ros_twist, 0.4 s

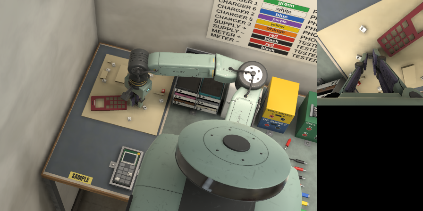R 542 321 28, 0 0 -100, 37 93 0, 13. Base. Camera -330 93 1525, 50 9 -86, 26 -97 5

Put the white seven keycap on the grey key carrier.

twist: {linear: {x: 0.000, y: 0.000, z: -0.003}, angular: {x: 0.00, y: 0.00, z: 0.00}}
gripper: {position: 0.009}
cmd_vel: {linear: {x: 0.000, y: 0.000}, angular: {z: 0.000}}
